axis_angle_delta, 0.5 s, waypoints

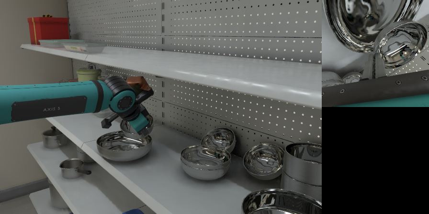R 528 92 98, 61 34 -72, -3 91 41, 3. Camera 25 -695 430, 57 78 -26, 81 -59 0

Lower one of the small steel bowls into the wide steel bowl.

position: -2.0 0.1 -0.9; rotation: -0.44 0.83 -0.35 5.4; gripper: 0.0
